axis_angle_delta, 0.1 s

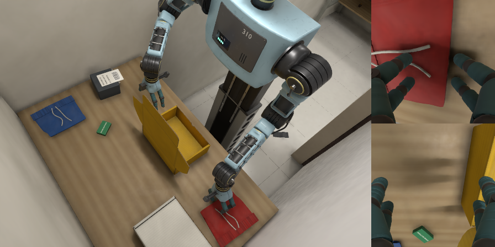R 277 -228 125, 0 0 -100, 1 100 0, 112, tips 19 -66 131, 19 66 131, -19 66 131, -19 -66 131. L 305 332 25, 3 29 -96, -11 -95 -29, 52, tips 19 34 131, 19 -34 131, -19 -34 131, -19 34 131. Base. Camera 693 360 1129, -39 -33 -86, -78 62 12

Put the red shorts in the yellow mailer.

right thumb: 0.0 0.0 0.0; index: 0.0 0.0 0.0; middle: 0.0 -0.1 0.0; ring: 0.0 0.0 0.0
left position: 0.0 1.0 0.1; rotation: -0.77 -0.49 -0.41 0.1; gripper: 5.2; thumb: 0.0 0.0 0.0; index: 0.0 0.0 0.0; middle: 0.0 0.0 0.0; ring: 0.0 0.0 0.0
